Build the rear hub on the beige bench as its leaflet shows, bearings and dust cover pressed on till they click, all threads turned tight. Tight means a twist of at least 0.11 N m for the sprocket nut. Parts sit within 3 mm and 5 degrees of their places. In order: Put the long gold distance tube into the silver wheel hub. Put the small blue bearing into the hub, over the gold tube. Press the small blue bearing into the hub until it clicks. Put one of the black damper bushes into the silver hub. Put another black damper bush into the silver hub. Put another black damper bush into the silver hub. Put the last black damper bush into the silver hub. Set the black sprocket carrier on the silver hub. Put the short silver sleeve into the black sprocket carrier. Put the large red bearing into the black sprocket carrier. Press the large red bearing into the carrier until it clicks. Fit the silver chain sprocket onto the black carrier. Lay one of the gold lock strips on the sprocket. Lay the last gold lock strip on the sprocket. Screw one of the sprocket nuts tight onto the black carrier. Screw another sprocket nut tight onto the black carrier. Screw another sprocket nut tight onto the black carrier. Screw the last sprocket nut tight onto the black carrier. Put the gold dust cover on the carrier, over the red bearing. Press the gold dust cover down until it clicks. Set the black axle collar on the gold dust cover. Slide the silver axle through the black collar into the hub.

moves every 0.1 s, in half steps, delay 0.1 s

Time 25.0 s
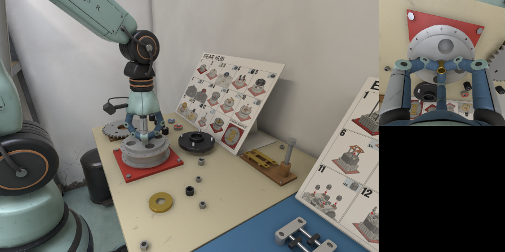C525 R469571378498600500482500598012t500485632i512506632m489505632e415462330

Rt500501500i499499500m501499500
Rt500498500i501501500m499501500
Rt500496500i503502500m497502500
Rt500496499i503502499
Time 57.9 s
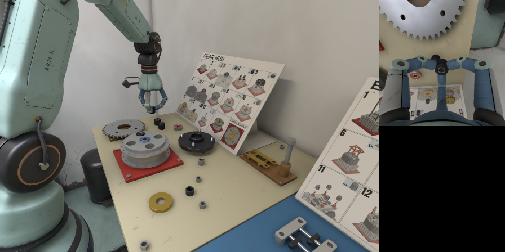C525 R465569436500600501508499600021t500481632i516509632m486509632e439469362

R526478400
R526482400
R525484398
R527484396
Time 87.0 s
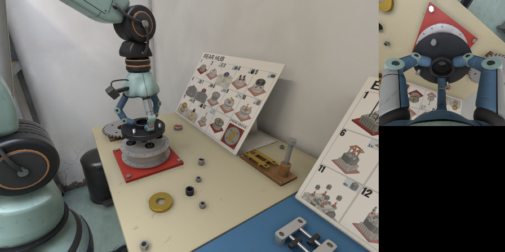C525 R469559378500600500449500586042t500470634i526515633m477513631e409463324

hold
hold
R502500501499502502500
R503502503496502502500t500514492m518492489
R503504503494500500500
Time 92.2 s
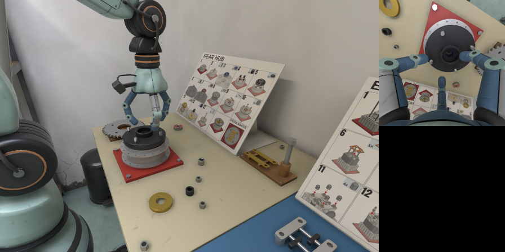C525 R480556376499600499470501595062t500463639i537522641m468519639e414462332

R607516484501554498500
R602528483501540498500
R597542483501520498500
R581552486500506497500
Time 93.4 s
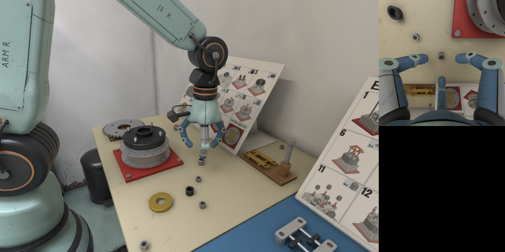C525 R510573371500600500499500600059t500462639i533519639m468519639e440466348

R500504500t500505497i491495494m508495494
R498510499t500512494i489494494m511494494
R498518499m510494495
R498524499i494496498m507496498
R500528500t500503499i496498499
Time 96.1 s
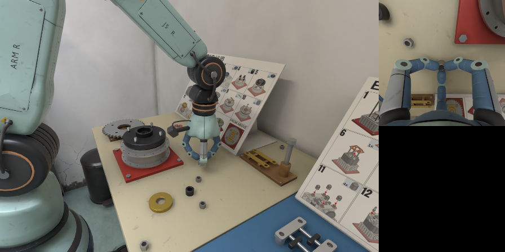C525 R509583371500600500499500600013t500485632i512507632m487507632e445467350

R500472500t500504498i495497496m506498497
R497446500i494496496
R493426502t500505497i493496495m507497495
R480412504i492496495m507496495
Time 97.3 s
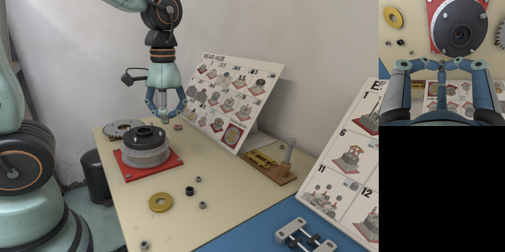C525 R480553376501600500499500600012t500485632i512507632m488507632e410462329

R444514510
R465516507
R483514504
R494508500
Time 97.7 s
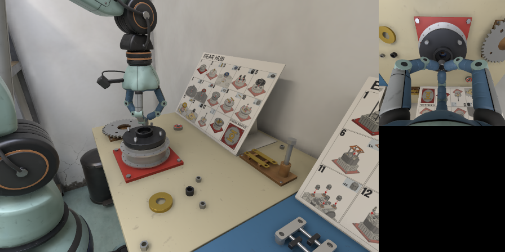C525 R469556378500600500499500600012t500485632i512507632m488507632e409463324

R499502502
hold
hold
hold
R500502500
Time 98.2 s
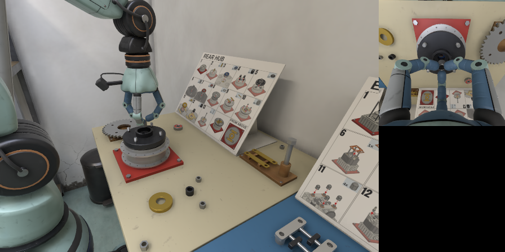C525 R469557378500600500499500600012t500485632i512507632m488507632e409463324

R498506499
R498508499
R500510500
R500512500
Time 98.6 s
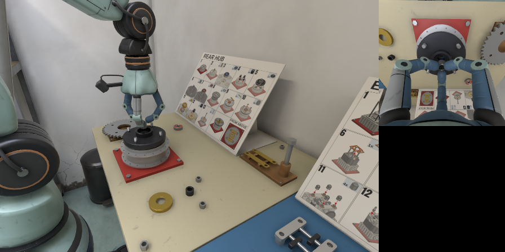C525 R469558378500600500499500600012t500485632i512507632m488507632e409463324

R500510500
R500510500
R500510500
R500512500
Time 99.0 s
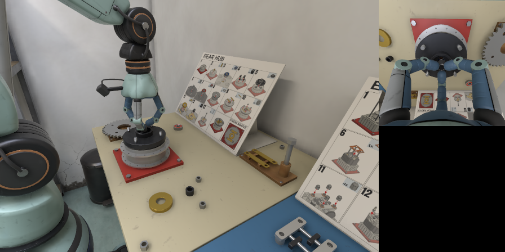C525 R469561378500600500499500600012t500485632i512507632m488507632e410463325

R500512500
R500510500
R500508500
R500506500m508495494
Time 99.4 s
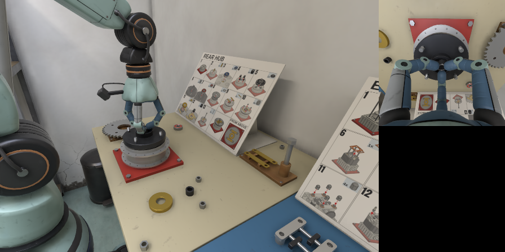C525 R469563378500600500499500600012t500485632i512507632m488507632e411463326

R500506500
R500506500
R500506500
hold
R500500500
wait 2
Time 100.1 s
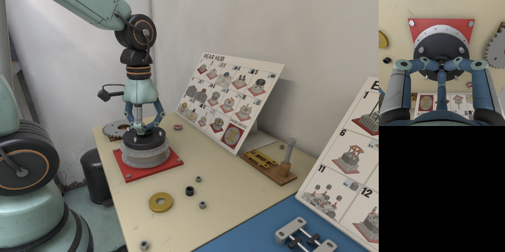C525 R469563378500600500499500600012t500485632i512506632m488507632e411463326

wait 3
Rt500503498i496497497m504497497
Rt500501500i499500500m501500500
Rt500498500i502501500m498501500
Rt500496500i504502500m496502500
hold
hold
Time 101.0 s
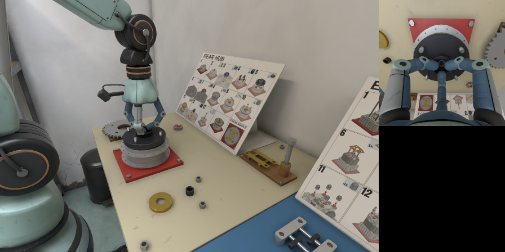C525 R469563378500600500499500600017t500483631i514508632m486508631e411463326

Rt500497501
Ri502501501m498501501
hold
Rt500498501
Rm499501501
Ri502501501
hold
R500496500t500486501i513508501m488508501
R499484502t500483502i515510501m485509501
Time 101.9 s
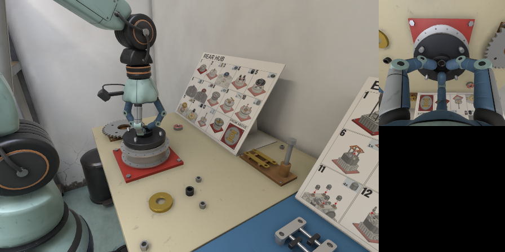C525 R469563378500600500499500600027t500477632i519510632m482510632e411463326

R505474515500504500500t500488500i511507500m489506500
R517472541500510500500t500499500i503502500m497502500
R528480569500518500500i499499500
R535492588500522500500t500503500m502499500
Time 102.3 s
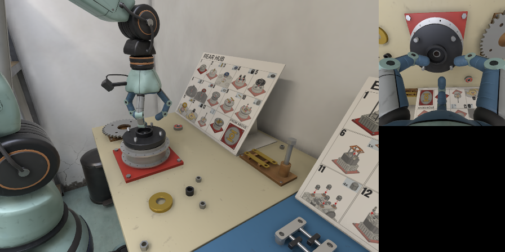C525 R472557386500600500506500600049t500468633i528516633m472516633e416462328

R537504598500526500500m501499500
R538512602500530500500
R538516599501530498500
R538522597501530498500
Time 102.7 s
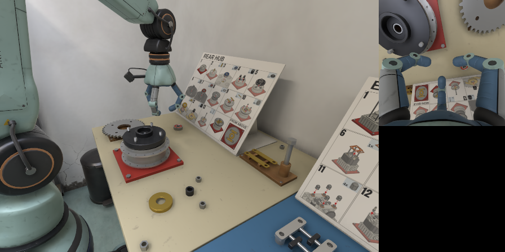C525 R480559408500600499527501596047t500469633i527516633m473515632e432464344

R538530594501530498500
R534540585503526500500
R526548570503520500500
R519550548501516498500
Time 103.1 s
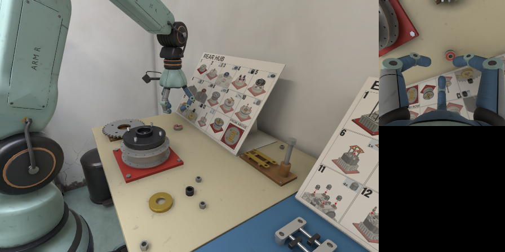C525 R487567426499600499545501589046t500469633i527516633m473515632e444470361

R512544526501510498500
R505534512
R502520504
R500508500
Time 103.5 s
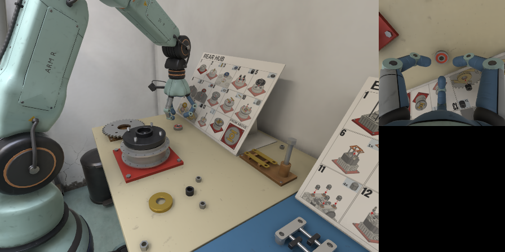C525 R489574430500600499549500587046t500469633i527516633m473515632e447472366

hold
hold
R503510497
R505524497
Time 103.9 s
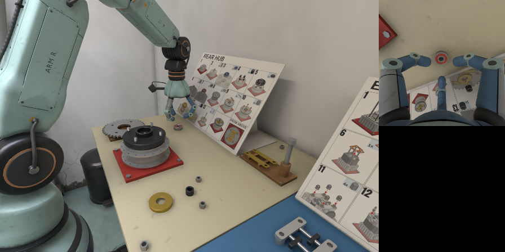C525 R489575430500600500549500587046t500469633i527516633m473515632e447473366

R504536498
R500542500
R500536500
R500524500
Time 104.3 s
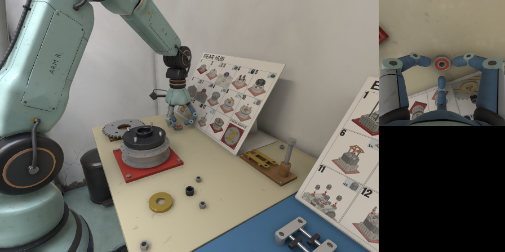C525 R490583429500600500549500587046t500469633i527516633m473515632e449475369

hold
hold
hold
Rt500503500i495498500m504498500
hold
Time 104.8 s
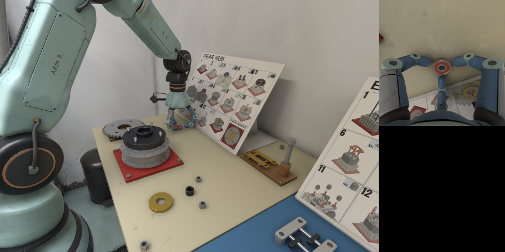C525 R490584429500600500549500587046t500469633i527516633m473515632e450475369

Ri495497500m504498500
Rt500506500i496497500m504498500
Ri496497500m504498500
Rt500505500i495497500m504498500
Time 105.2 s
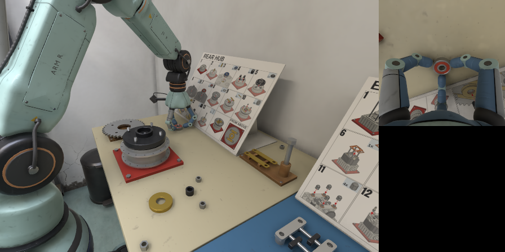C525 R490584429500600500549500587035t500474633i522512633m478513633e450475369

Rt500499499i499499499m501499499
Rt500501498i496498497m503498498
R500502500t500502498i495497496m504497497
Rt500504499m505497498
Rt500503499i495498498
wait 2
R500486500
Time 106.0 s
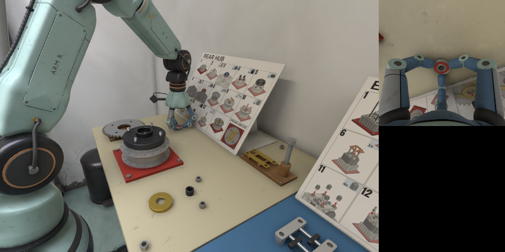C525 R490584429500600500549500587032t500475632i520511632m479512632e449475369

R500468497
R495442485
R486422467t500504499i495497498m506497497
R478420443
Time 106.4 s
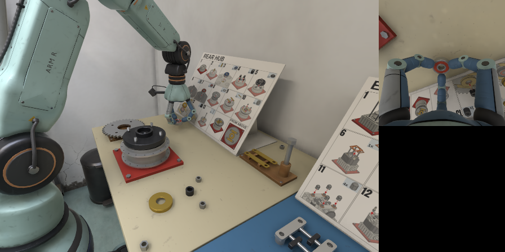C525 R488573426500600500549500587031t500476632i519511632m480511633e445471362

R469430426t500505498i494496497m507496496
R465444412t500505497
R464456408
R462464403
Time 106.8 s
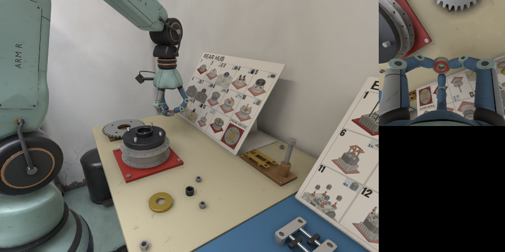C525 R481560408501600501549499587031t500476633i519511633m480512632e432464344

R462468401499500502500
R460474402
R462482406
R467494419
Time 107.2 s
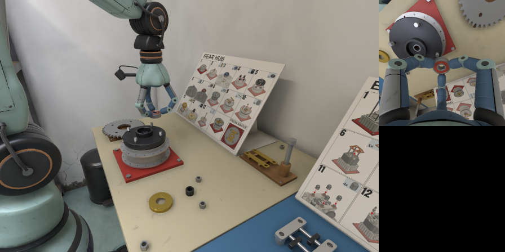C525 R472555387500600501549499587031t500476633i519511633m480512632e416462328

R477508438
R487516463
R495516485
R498510496
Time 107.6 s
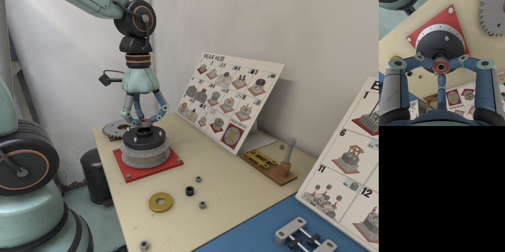C525 R469557378500600500549500587031t500476633i519511633m480512632e409463324

hold
hold
R500500500
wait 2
R500502500
R498504499
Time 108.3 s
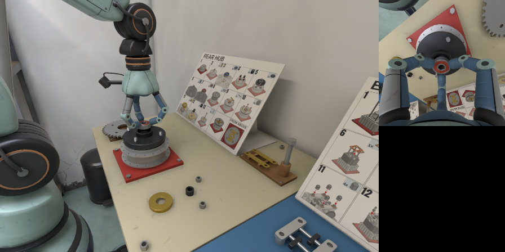C525 R469558378500600500549500587031t500476633i519511633m480512632e409463325

R498508499
R500510500i494495496
R500510500
R500508500
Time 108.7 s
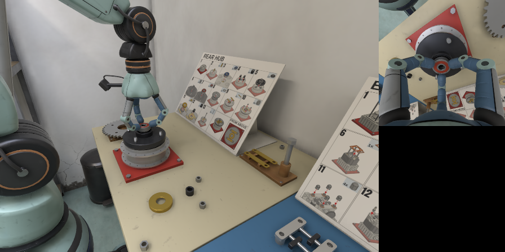C525 R469560378500600500549500587031t500476633i519511633m480511632e410463325

R500506500
R500506500
R500508500
R500510500
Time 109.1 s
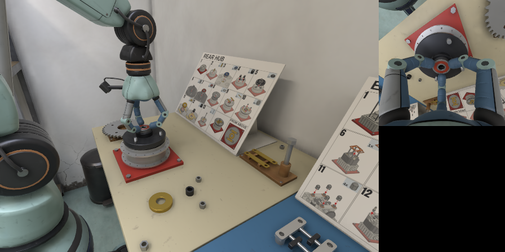C525 R469562378500600500549500587031t500476633i520511633m480511632e410463325

R500508500
R500506500
hold
hold
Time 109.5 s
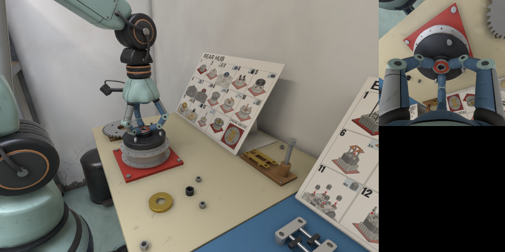C525 R469563378500600500549500587031t500475633i520511632m480511632e411463326

R500500500
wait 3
Rt500503498i496497498m504497497
Rt500501500i499499500m501499500
Rt500498500i502501500m498501500
Rt500496500i504502500m496502500
Rt500495500i505503500m495503500
hold
hold
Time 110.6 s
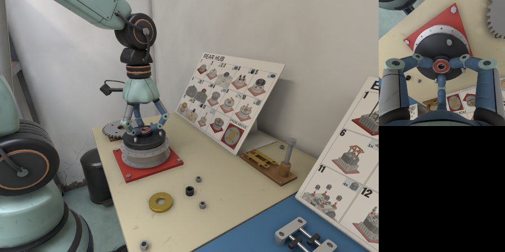C525 R469563378500600500549500587039t500471633i523513632m476513632e411463326

hold
Ri501501500
R500498500
R500496500t500501500
R500494500
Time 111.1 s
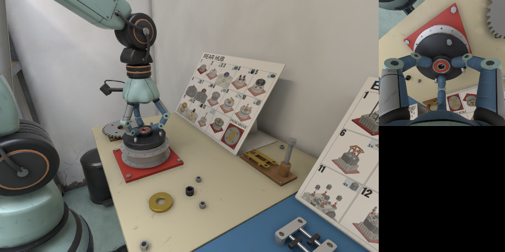C525 R469562378500600500549500587042t500470633i525514632m475514632e411463326

R500494500
hold
hold
Rt500504500i497498500m503499500
Rt500512500i490494500m510494500
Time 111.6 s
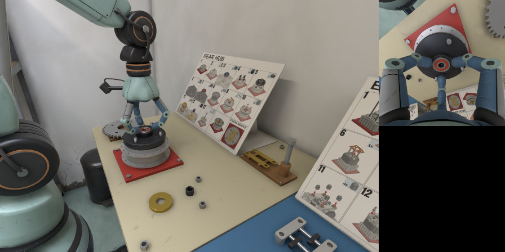C525 R469562378500600500549500587042t500471633i525514632m475514632e410463326

Rt500512500i490494500m510494500
Rt500510500i490495500m510495500
Rt500501498i495497497m505498497
Rt500498500i498499500m502499500
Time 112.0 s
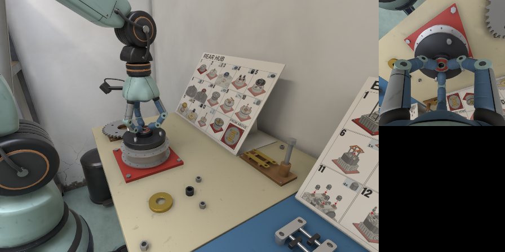C525 R469562378500600500549500587017t500484633i514508633m485508633e410463326

Rt500500498i495497497m504497497
Rt500509495i487493492m512492492
Rt500501500i499500500m501500500
Rt500505498i494497497m506497497
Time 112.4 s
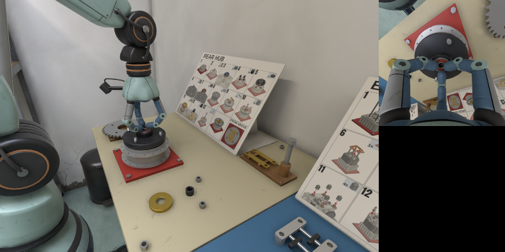C525 R469562378500600500549500587003t500487629i507504628m493504628e410463326

Rt500498504i506504505m495504505
hold
hold
R500502500
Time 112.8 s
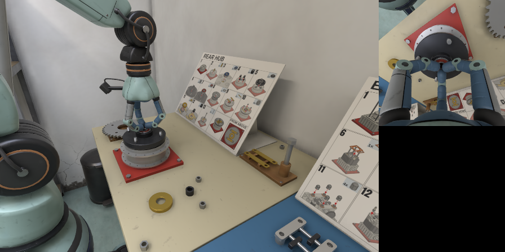C525 R469562378500600500549500587010t500486632i511506632m489507632e410463326

R500506500
R500508500
R500508500
R500510500t500499500m499500500
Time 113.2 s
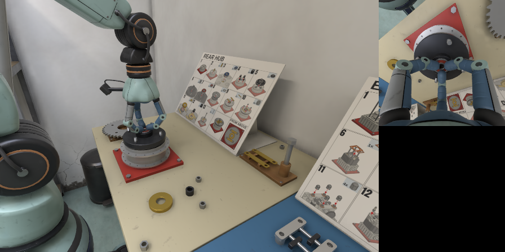C525 R469562378500600500549500587012t500486632i512507632m488507632e411463326

R500512500
R500514500m499500501
R500518500i501500501
R500520500i500500501m500500501
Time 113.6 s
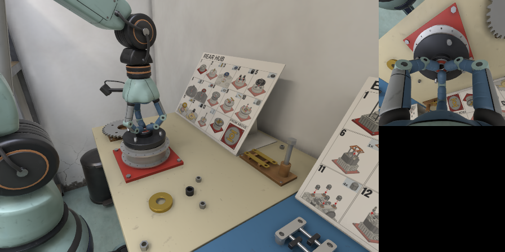C525 R469563378500600500549500587012t500486631i512507631m488507631e411463326

R500498500t500502500i497498499m503498499
Rt500505499i494496497m506496497
Rt500505497i493495495m507496495
Rt500505497i494497496m506497496
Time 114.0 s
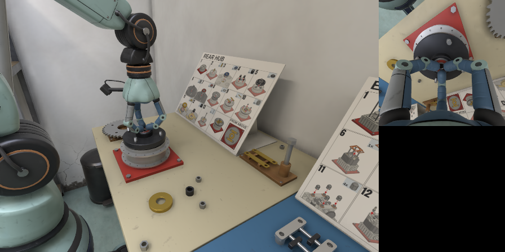C525 R469563378500600500549500587005t500489631i509505629m492505629e411463326

Rt500502499m503498499
Ri497499499
R500496500t500494503i505504504m495503504
R500484500m494504504
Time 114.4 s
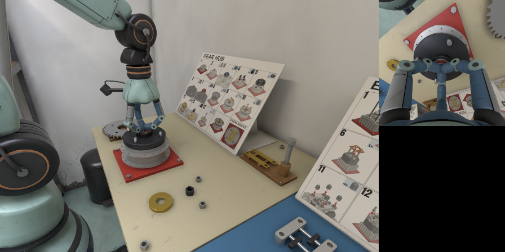C525 R469563378500600500549500587002t500490630i507504629m493504629e411463326

R500472500
R498464499
R500464500t500500501i501501501
R500478500
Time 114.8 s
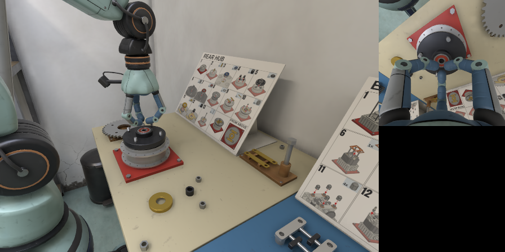C525 R469556378500600500549500587013t500485632i512507632m488507632e408463324

hold
hold
hold
Rt500494504i505503504m495503504
Rt500471512i525515513m475515513
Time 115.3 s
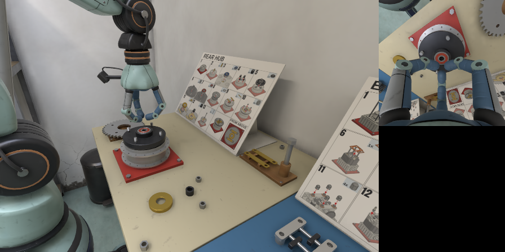C525 R469555378500600500549500587015t500484634i513508633m487508633e408463323

Rt500436509i556533511m444532511
Rt500424495i572541494m428541494
Rt500439484i556532485m444532485
Rt500468485i534519482m467519482
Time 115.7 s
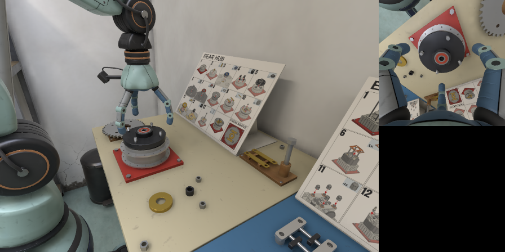C525 R469555378500600500549500587142t500406637i582547639m418547639e408463323

Rt500485490
hold
Rt500501501i500500499m501500500
R500492500t500512510i488493508m511494508
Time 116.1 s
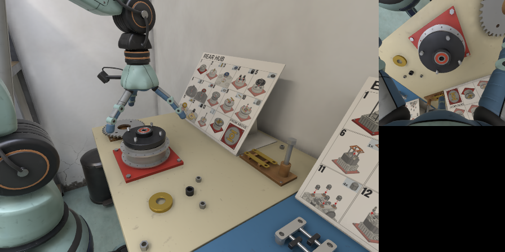C525 R469555378500600500549500587142t500392628i595555629m407554630e408463323

R500480500m511494508
R490474515500504500500t500512510i490494507m511494508
R473476537500510500500t500504504i491495507
R458486561500514500500t500505503i496498504m505497504
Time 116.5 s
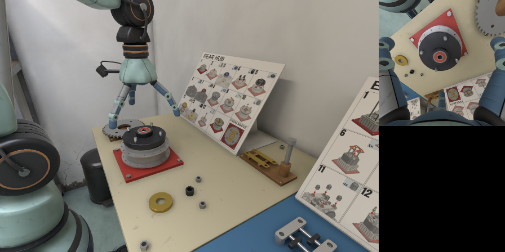C525 R466550382500600500552500585142t500406640i583547638m419547639e410463321

R447502576500520500500t500504502i496498503
R442514585500524500500t500505502i495498502m504497502
R441522584502524501500t500511505i486492506m514492506
R441528584502526501500t500502501i495497503m505497503
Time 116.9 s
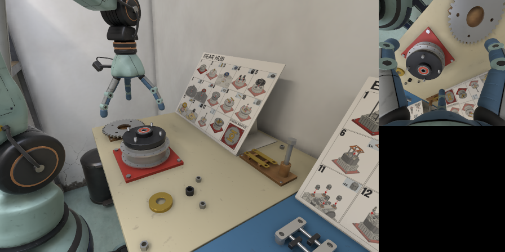C525 R454552399501600499565500576142t500412643i575544643m425543643e423463323

R443532581502526501500t500506502i488493505m511494505
R446542575502524501500t500495498i507504497m493504497
R452550567503520503500i507504497
R464554551504516501500
